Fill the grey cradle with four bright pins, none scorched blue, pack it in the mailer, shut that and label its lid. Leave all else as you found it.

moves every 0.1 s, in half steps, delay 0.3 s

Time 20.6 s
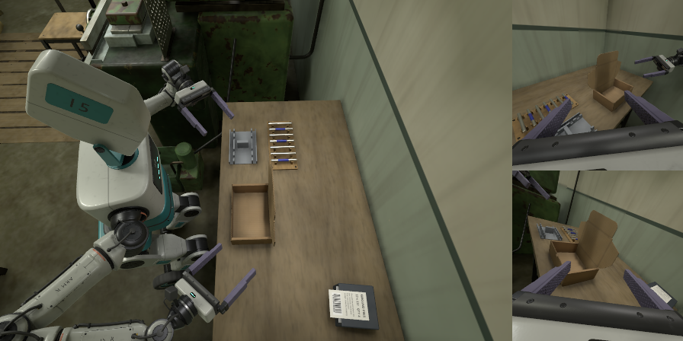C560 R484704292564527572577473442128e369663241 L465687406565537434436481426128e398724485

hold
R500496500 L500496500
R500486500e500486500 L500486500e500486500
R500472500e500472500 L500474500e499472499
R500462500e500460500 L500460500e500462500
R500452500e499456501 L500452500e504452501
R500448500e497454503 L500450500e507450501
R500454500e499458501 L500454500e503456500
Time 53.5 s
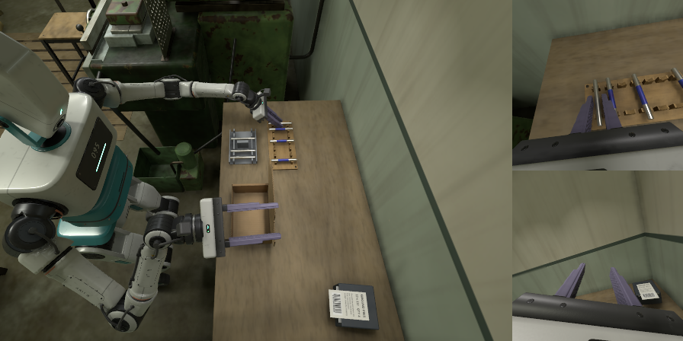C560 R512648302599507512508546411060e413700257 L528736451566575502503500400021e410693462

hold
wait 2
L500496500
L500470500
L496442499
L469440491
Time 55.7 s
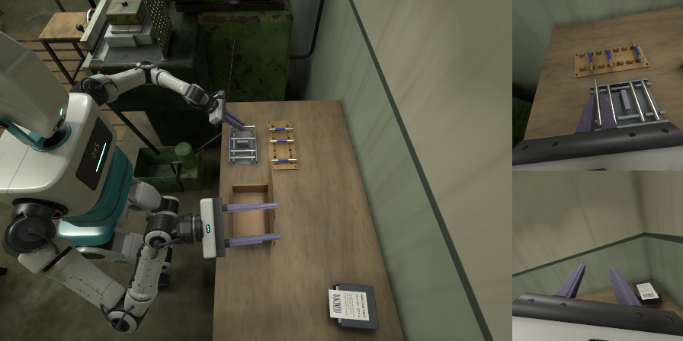C560 R512648302599508512508546411060e413700257 L484728439566575502503500400011e381690482

L496538499
L497528500
L500522500
L500518500
L500510500
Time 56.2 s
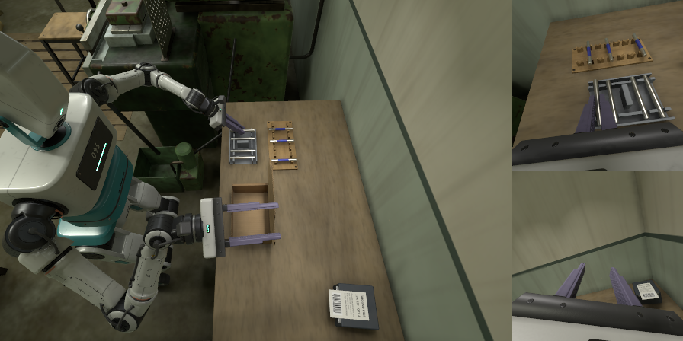C560 R512648302599508512508546411060e413700257 L484735439565576502503500400011e380692482

hold
hold
L500500500500500500511
hold
hold
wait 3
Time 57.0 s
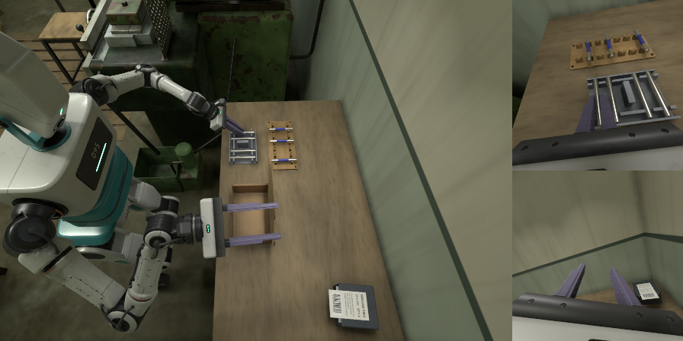C560 R512648302599508512508546411060e413700257 L484738439565576502503500400011e379693482

L500496500
L500470500
L501442496
L503436475500500503500
L507448451500500506500
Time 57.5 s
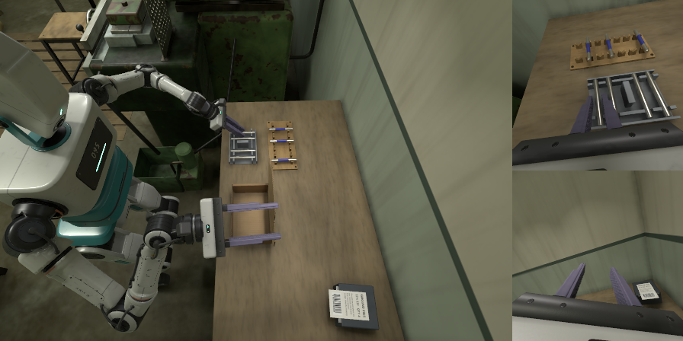C560 R512648302599508512508546411060e413700257 L484738439565576502503500400022e379693482

L513476431501500507500
L513502425501500507500
L510530448
L504550476499500501500
L500554494
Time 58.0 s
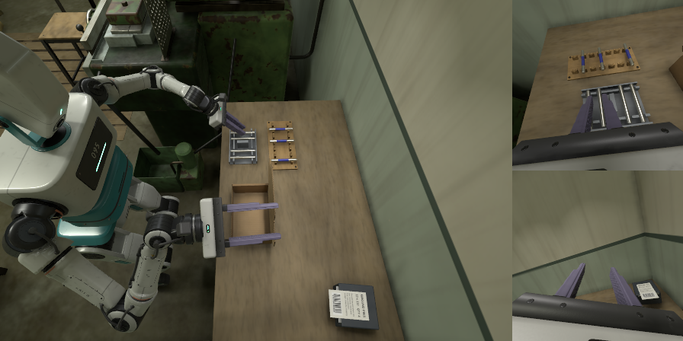C560 R512648302599508512508546411060e413700257 L485725429563578502503500400022e390694477

L499546499
L500528500
hold
hold
hold
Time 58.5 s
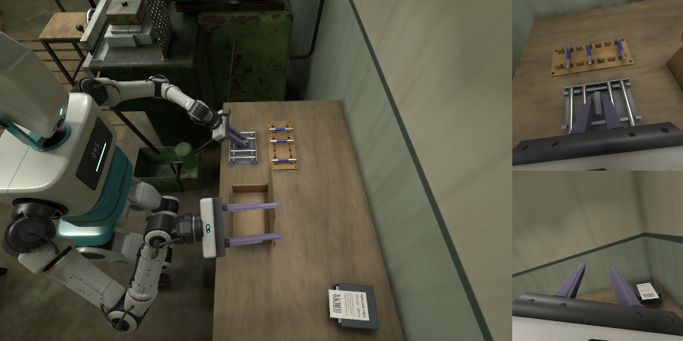C560 R512648302599507512508546411060e413700257 L487736422561579502503500400022e392700471

L500500500500500500485
hold
hold
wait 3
R497506497506500503500 L500482497
R493516490514500509500 L501450493
